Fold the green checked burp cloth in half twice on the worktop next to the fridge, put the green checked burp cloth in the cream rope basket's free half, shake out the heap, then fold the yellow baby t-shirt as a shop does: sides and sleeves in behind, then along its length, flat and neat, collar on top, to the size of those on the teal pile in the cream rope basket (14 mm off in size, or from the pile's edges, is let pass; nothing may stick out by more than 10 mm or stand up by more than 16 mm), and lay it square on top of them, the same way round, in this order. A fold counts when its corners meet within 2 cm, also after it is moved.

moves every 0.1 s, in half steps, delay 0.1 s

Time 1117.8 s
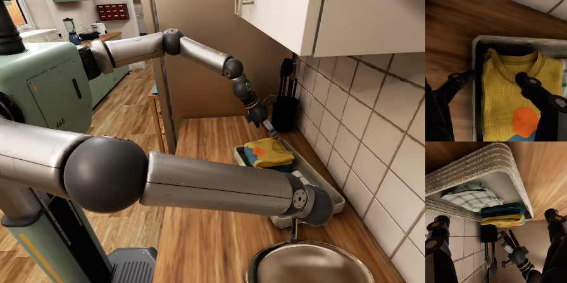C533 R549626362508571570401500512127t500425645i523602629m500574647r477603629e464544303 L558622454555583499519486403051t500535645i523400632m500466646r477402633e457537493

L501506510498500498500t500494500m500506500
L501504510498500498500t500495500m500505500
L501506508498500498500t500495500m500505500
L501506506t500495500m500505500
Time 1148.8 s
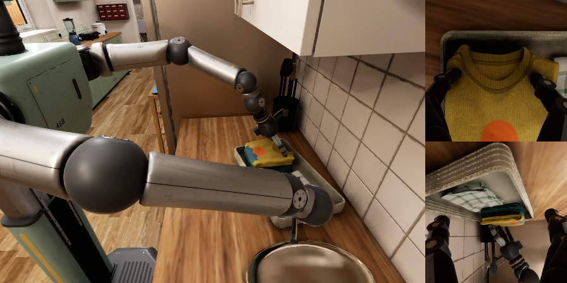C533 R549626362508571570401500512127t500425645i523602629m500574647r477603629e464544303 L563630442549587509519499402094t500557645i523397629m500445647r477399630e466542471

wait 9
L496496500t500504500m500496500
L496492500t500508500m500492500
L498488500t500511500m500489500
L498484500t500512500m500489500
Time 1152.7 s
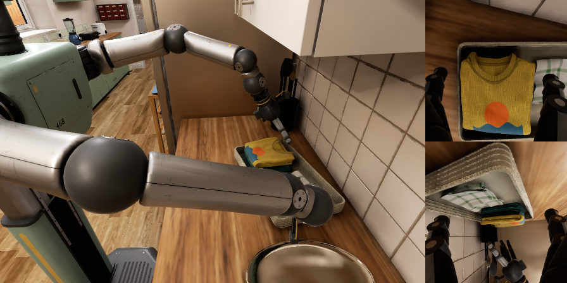C533 R549626362508571570401500512127t500425645i523602629m500574647r477603629e464544303 L562612441549586509519500402126t500576645i523397629m500426647r477399630e465531473

L499504488508500497500i500502502r500500499
L498506486510502497500i500500501m500501500r500499499
L500506486512502497500t500496499m500504499
L500506486512500497500r500497497
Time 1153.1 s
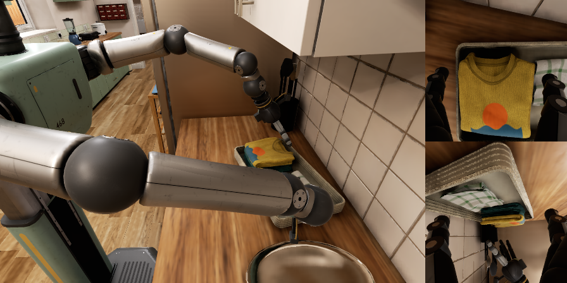C533 R549626362508571570401500512127t500425645i523602629m500574647r477603629e464544303 L562613439551585513519504402126t500575645i523398630m500427647r477401632e465532470

L500506486510500497500t500496499m500504499
L501506488510500497500t500496500i500499499m500503500
L499506488510500497500t500500501i500499499r500498498
L498504486510502497500t500501500r500496497
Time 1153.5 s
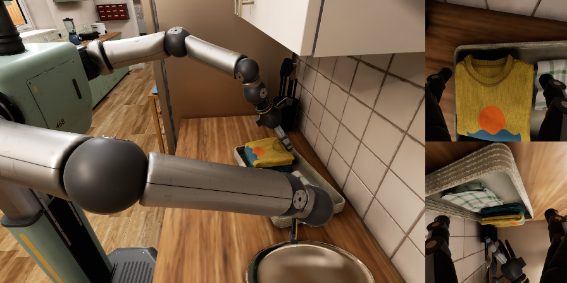C533 R549627362508571570401500512127t500425645i523602629m500574647r477603629e464544303 L563614437552583520519511402119t500570645i523399630m500433647r477401632e467533463

L498506486512502497500t500497500m500504500
L499506488512500497500m500505500
L501506488510500497500t500496500i500498498
L501506488510500497500t500496500m500503500
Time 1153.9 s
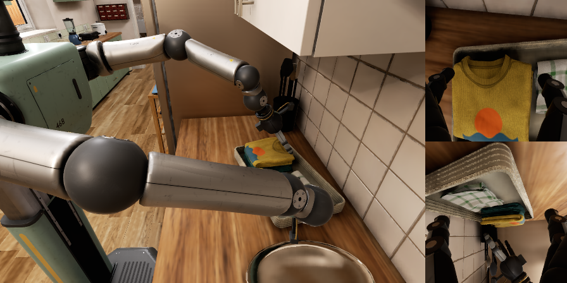C533 R549626362508571570401500512127t500425645i523602629m500574647r477603629e464544303 L563616434554580526518519404113t500568645i523399631m500436647r477398630e468534457

L499508488510500497500m500504500
L499506488510502497500t500497500
L501506488510502497500t500497500m500504500
L501506488512500497500t500497500m500503500
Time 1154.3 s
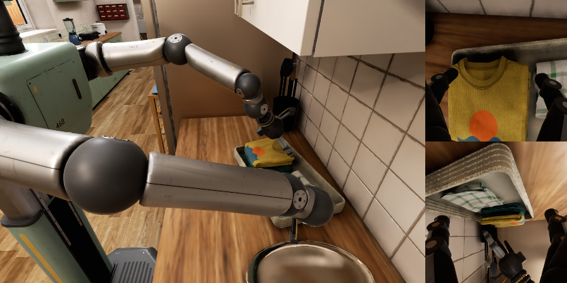C533 R549627362508571570401500512127t500425645i523602629m500574647r477603629e464544303 L564618431556577531518526405105t500564645i523400631m500441647r477397629e469536450

L499506490510500497500t500497500
L497508492506500497500t500497499
L496512498t500497499
L496516502t500501500i500498499m500502500r500501501
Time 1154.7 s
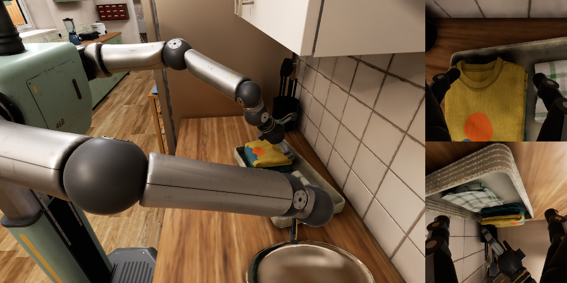C533 R549627362508571570401500512127t500425645i523602629m500574647r477603629e464544303 L565620428557573536519532407099t500560645i523400631m500443647r477397629e469539444

L496516504t500501500i500498498m500501500r500501500
L496516502t500499500m500502500
L496514502i500501500r500501501
L496514500i500499499m500499500r500498499
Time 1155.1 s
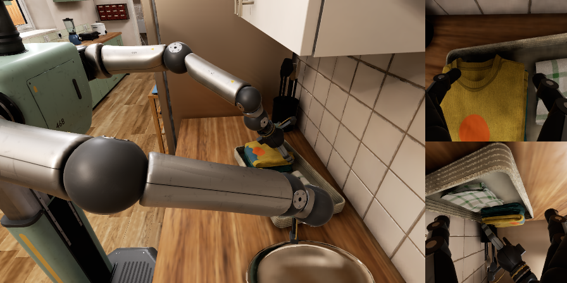C533 R549626362508571570401500512127t500425645i523602629m500574647r477603629e464544303 L565623428557573536519532407098t500560645i523398630m500444647r477399630e469542443

L496514500m500499500
L496514502
L496512502
L496506504
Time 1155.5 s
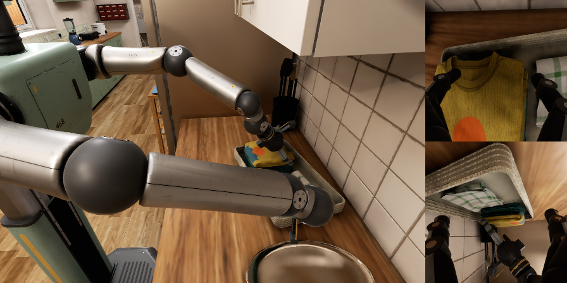C533 R549626362508571570401500512127t500425645i523602629m500574647r477603629e464544303 L565627428557573537519532407096t500558645i523397629m500444647r477397629e469544442

L495502509
L493500511
L495498511
L495498509
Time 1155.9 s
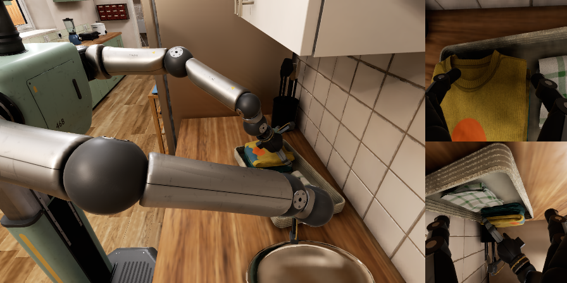C533 R549627362508571570401500512127t500425645i523602629m500574647r477603629e464544303 L565628429557573537519532407096t500558645i523397629m500444647r477397629e469544443

L495498509
L495498509
L495498511
L495500511
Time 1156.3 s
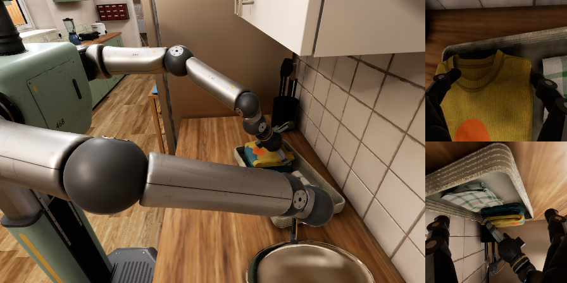C533 R549626362508571570401500512127t500425645i523602629m500574647r477603629e464544303 L564628431557573537519532407096t500558645i523397629m500444647r477397629e469544445

L495500509
hold
hold
hold
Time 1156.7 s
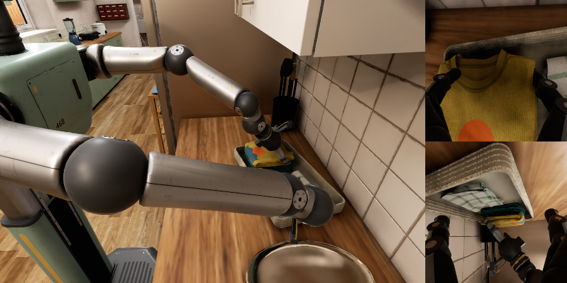C533 R549626362508571570401500512127t500425645i523602629m500574647r477603629e464544303 L564629432557573537519532407096t500558645i523397629m500444647r477397629e469544446

hold
L498496498
L497496492
L499496490
L499496490
L499496490
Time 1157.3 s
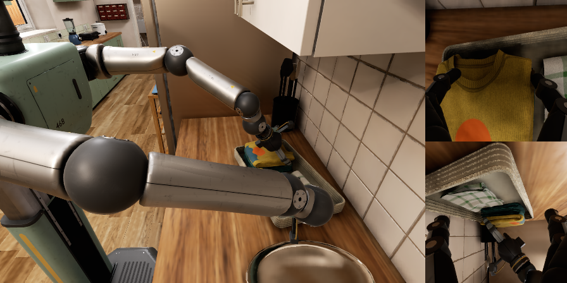C533 R549626362508571570401500512127t500425645i523602629m500574647r477603629e464544303 L564628431557573536519532407096t500558645i523397629m500444647r477397629e469544445

L499496492t500499500m500501500
L498490496498500500500m500500499
L496482500494500501500m500501500
L496480504492500501500
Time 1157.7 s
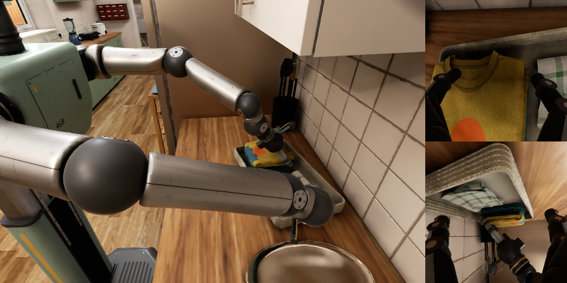C533 R549627362508571570401500512127t500425645i523602629m500574647r477603629e464544303 L565628428557574536519531407095t500558645i523397629m500445647r477397629e469544443

L496480504492500503500t500499500
L496480504494498503500
L496480500494498501500
L496480500492500501500
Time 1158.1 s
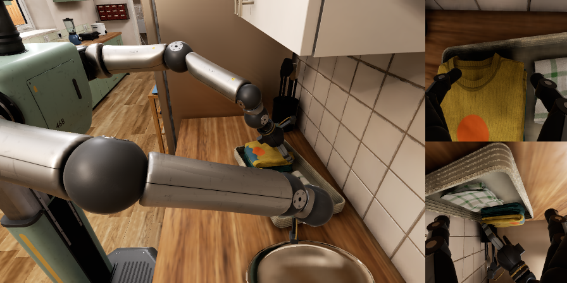C533 R549626362508571570401500512127t500425645i523602629m500574647r477603629e464544303 L565624429556576533519527405094t500557645i523397629m500445647r477397629e469541446

L498482502492500503500
L498488504
L496494502
hold
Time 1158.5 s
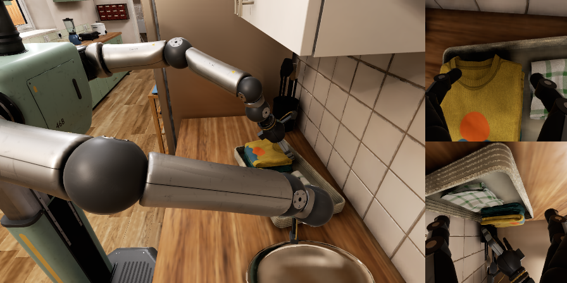C533 R549626362508571570401500512127t500425645i523602629m500574647r477603629e464544303 L565620429555578529519523404094t500557645i523397629m500445647r477397629e469538448

hold
hold
L498502502502500498500
L498508502504500498500
L498512500
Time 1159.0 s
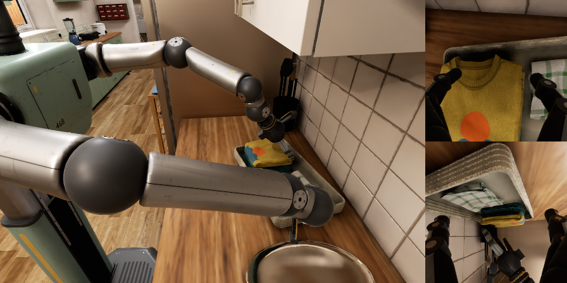C533 R549626362508571570401500512127t500425645i523602629m500574647r477603629e464544303 L565621429555578530519523405094t500557645i523397629m500445647r477397629e469539448

L498510500504500500500
L496510502504500500500
L496510502504500498500
L498510502504500498500
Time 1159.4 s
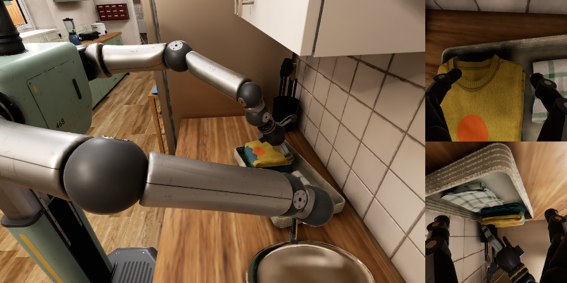C533 R549627362508571570401500512127t500425645i523602629m500574647r477603629e464544303 L565623429556577532519526405094t500557645i523397629m500445647r477397629e469541446

L498510502504502498500
L498510500504502500500
L496510502504500500500
L496510500504500498500
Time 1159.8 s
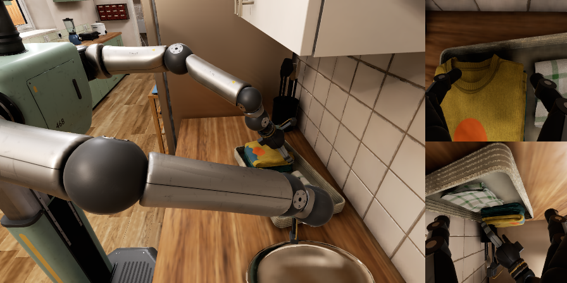C533 R549626362508571570401500512127t500425645i523602629m500574647r477603629e464544303 L566626429557575534518528406094t500557645i523397629m500445647r477397629e469543444

L498508502506500497500
L498508502
L496506502502500500500
L495502507
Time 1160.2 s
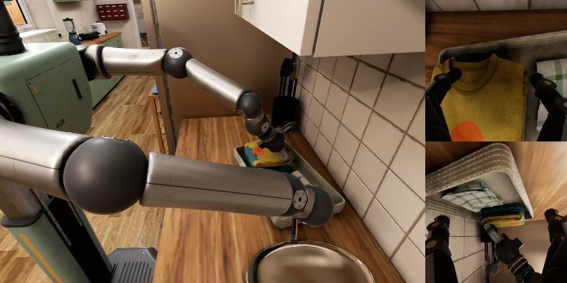C533 R549626362508571570401500512127t500425645i523602629m500574647r477603629e464544303 L566628429558573536519531407094t500557645i523397629m500445647r477397629e469545442

L495500509
L495500511
L495500511
L495498509
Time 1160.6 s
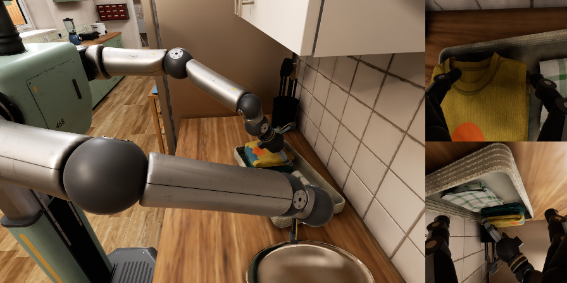C533 R549626362508571570401500512127t500425645i523602629m500574647r477603629e464544303 L566629430557573537519532407094t500557645i523397629m500445647r477397629e469545443

L495498509
L495500509
L495498509
L495496509
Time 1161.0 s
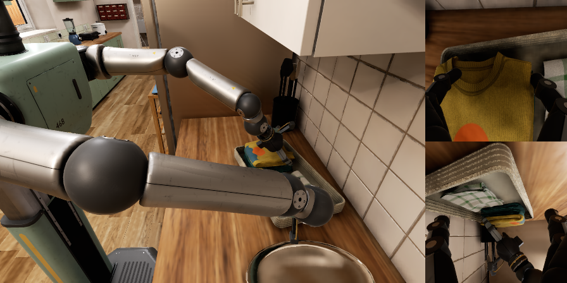C533 R549626362508571570401500512127t500425645i523602629m500574647r477603629e464544303 L566629431558573536519532407094t500557645i523397629m500445647r477397629e469545444

L495496509
L495498507
L497498506
L497496508
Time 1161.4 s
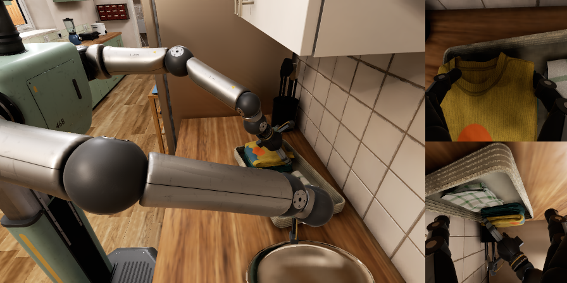C533 R549626362508571570401500512127t500425645i523602629m500574647r477603629e464544303 L565629433558573536519531407094t500557645i523397629m500445647r477397629e469545446

L495496509t500499500
L495496507
hold
L496498504
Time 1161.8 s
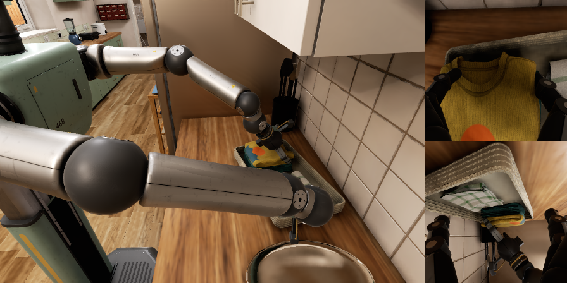C533 R549627362508571570401500512127t500425645i523602629m500574647r477603629e464544303 L565629434558573536519531407094t500557645i523397629m500445647r477397629e469544447

hold
L496498502
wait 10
L496498498
L498496496
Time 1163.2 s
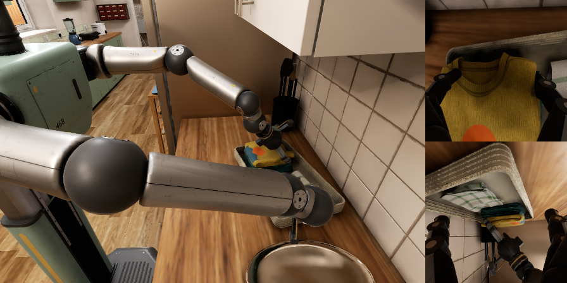C533 R549626362508571570401500512127t500425645i523602629m500574647r477603629e464544303 L565629434558573536519532407093t500556645i523397629m500445647r477397629e469544447

L497496494
L497496494
L497498494500502500500
L497496494
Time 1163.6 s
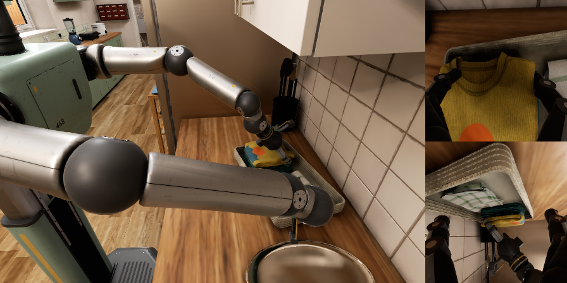C533 R549626362508571570401500512127t500425645i523602629m500574647r477603629e464544303 L565629433557573537519532407093t500556645i523397629m500445647r477397629e469544446

L497496492
L499494488
L499494488
L497494488
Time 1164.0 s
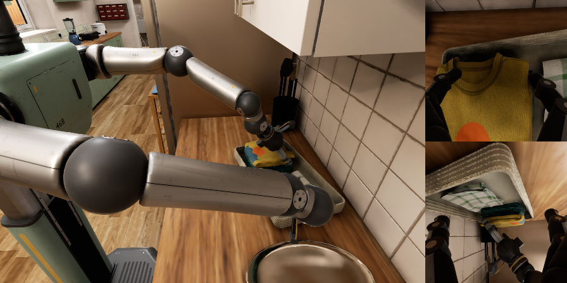C533 R549626362508571570401500512127t500425645i523602629m500574647r477603629e464544303 L566628430558573536518532407093t500556645i523397629m500445647r477397629e469544444

L495490494498500500500
L494484499494498501500
L494480505492498501500
L494480505492500503500
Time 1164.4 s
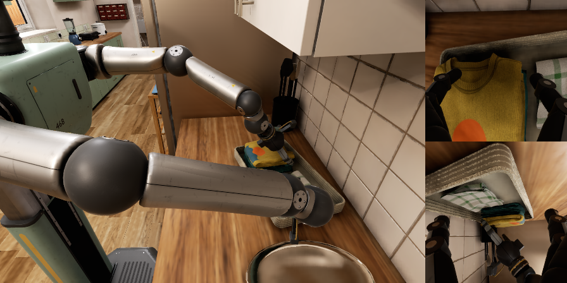C533 R549627362508571570401500512127t500425645i523602629m500574647r477603629e464544303 L566626428557574535518530406093t500556645i523397629m500445647r477397629e469543444

L494482505494500503500
L494480503494498501500
L494480501492498501500
L494482503
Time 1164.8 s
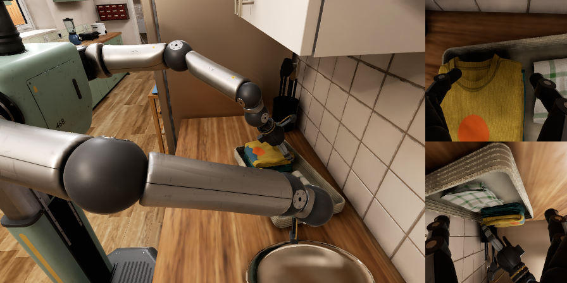C533 R549626362508571570401500512127t500425645i523602629m500574647r477603629e464544303 L565622429556576532519525405093t500556645i523397629m500445647r477397629e469540447

L496490502496500502500
L496496500
hold
hold
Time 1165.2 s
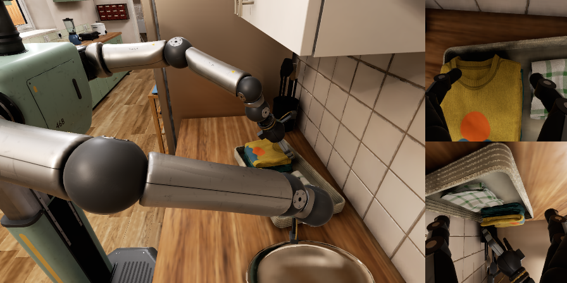C533 R549626362508571570401500512127t500425645i523602629m500574647r477603629e464544303 L565620429555578529519523404093t500556645i523397629m500445647r477397629e469538449

hold
L497498508
L498498516498500498500
L498498520496500500500
L498500520496498500500
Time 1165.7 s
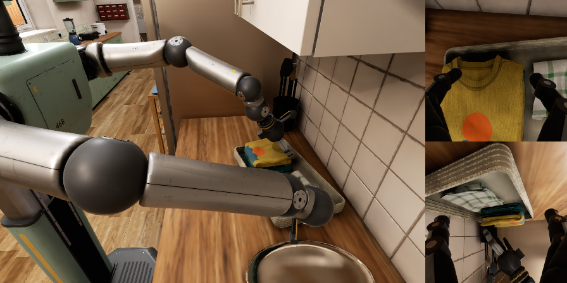C533 R549627362508571570401500512127t500425645i523602629m500574647r477603629e464544303 L565621430555578529519522404093t500556645i523397629m500445647r477397629e469538450

L498500518
L498500516496500500500
L498498516
L498498516498500500500
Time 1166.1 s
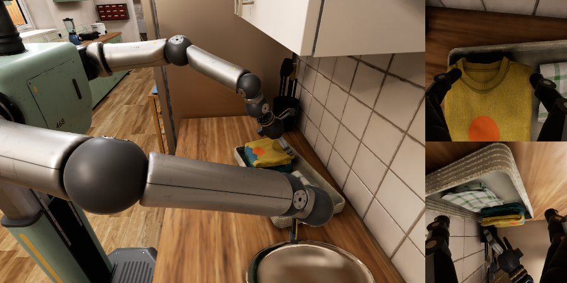C533 R549627362508571570401500512127t500425645i523602629m500574647r477603629e464544303 L565621434555579527519519404093t500556645i523397629m500445647r477397629e469538454

L498500518498500500500
L498500518496500500500
L497502512
L496506504
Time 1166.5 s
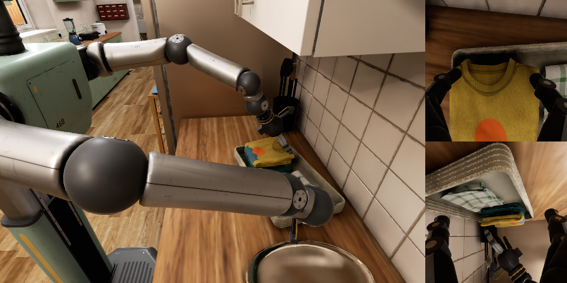C533 R549626362508571570401500512127t500425645i523602629m500574647r477603629e464544303 L566621437555580525519517403093t500556645i523397629m500445647r477397629e468538458

L496510500
L496508500
L496506502
L496508502
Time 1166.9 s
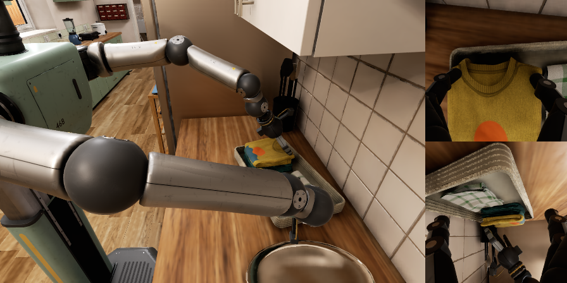C533 R549627362508571570401500512127t500425645i523602629m500574647r477603629e464544303 L566623437555580525519517403093t500556645i523397629m500445647r477397629e468539458

L496508502
L496508502
L496508502
L496508502
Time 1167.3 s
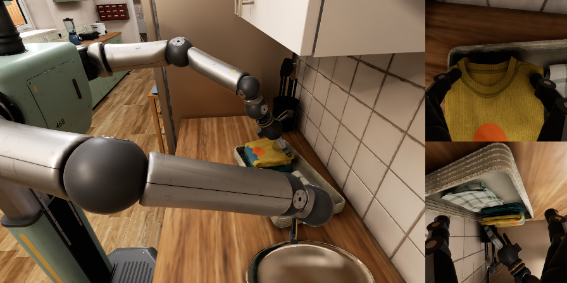C533 R549626362508571570401500512127t500425645i523602629m500574647r477603629e464544303 L566625438555580525519517403093t500556645i523397629m500445647r477397629e468540458

L496504502
hold
hold
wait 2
L496492500t500501500m500499500
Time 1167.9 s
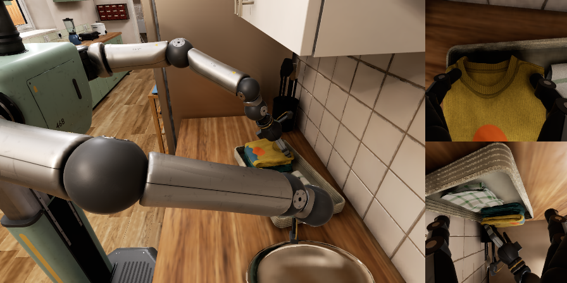C533 R549626362508571570401500512127t500425645i523602629m500574647r477603629e464544303 L566626438555580525519517403093t500556645i523397629m500445647r477397629e468541458

L496488500498498500500t500503500m500497500
L496484500496498500500
L496486502496500502500m500498500
L496486502
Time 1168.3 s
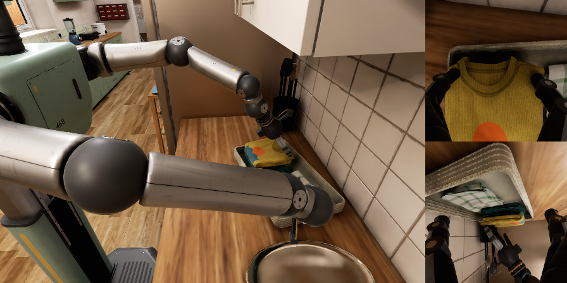C533 R549627362508571570401500512127t500425645i523602629m500574647r477603629e464544303 L566624438554581524520516403098t500558645i523397629m500443647r477397629e468539459

L496486500498500500500
L496486500496500500500
L496486502496500500500
L495490509494500501500
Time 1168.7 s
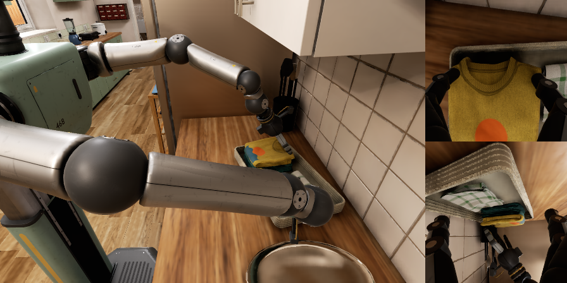C533 R549626362508571570401500512127t500425645i523602629m500574647r477603629e464544303 L565622438553582522519514403098t500559645i523397629m500443647r477397629e468538460

L492496515492498501500
L490498519490500501500
L490500517490500501500
L490498517490500501500
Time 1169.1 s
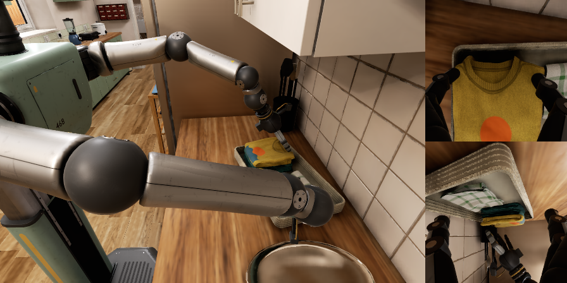C533 R549626362508571570401500512127t500425645i523602629m500574647r477603629e464544303 L564621441553583518520508402098t500559645i523397629m500443647r477397629e467537465

L490498515490500501500
L490498517490500501500
L490498517490500501500t500498500m500501500
L490498517490500501500t500497500i500501501m500502500r500501501
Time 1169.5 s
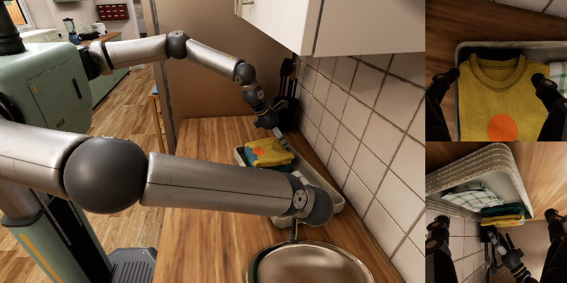C533 R549626362508571570401500512127t500425645i523602629m500574647r477603629e464544303 L563621444552585512520501402098t500559645i523397629m500443647r477397629e465536473

L490498517490500501500i500502502
L490500517490500501500t500501500i500500501m500501500
L490500517490500501500t500499500i500501501m500501500
L490498517490500501500i500502501m500501500r500501501
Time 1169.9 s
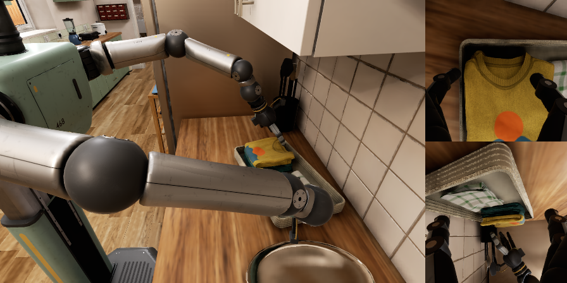C533 R549626362508571570401500512127t500425645i523602629m500574647r477603629e464544303 L561621448551586505520494402095t500557645i523398629m500444647r477398630e463536479

L492498515492500501500t500499500i500500499m500502500r500500499
L493504511492500499500i500497497m500501500
L494508505492500499500i500498498
L496510500492500499500r500496496
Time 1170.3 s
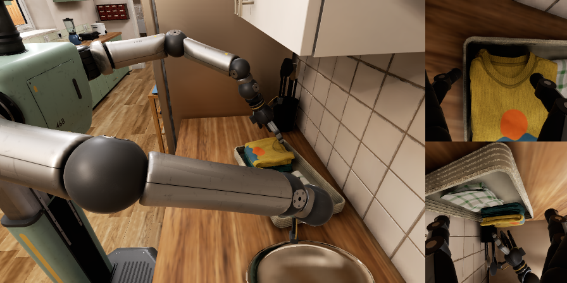C533 R549626362508571570401500512127t500425645i523602629m500574647r477603629e464544303 L560622450551586500520488403094t500557645i523402633m500445647r477401632e461537485

L498508500494500497500i500498498r500496496
L496510502494500497500i500498498r500496496
L496508500494500497500
L496510500492500499500
